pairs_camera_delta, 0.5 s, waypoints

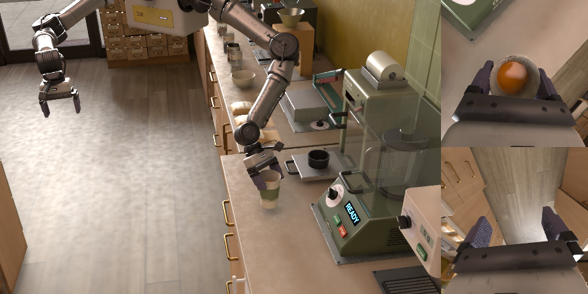R -535 -124 1687, 10 88 47, -99 14 -5, 94. L 164 113 1648, 44 90 0, -74 37 -56, 72. Base. Camera 1084, -4 -85 -52

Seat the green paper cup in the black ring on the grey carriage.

R: position x=+0 y=+0 z=+0 | L: position x=+22 y=-55 z=-4 rotation rx=-0.2 ry=-4.2 rz=-2.6 grip=-1 | base forward=+0 left=+0 turn_left=+0.0
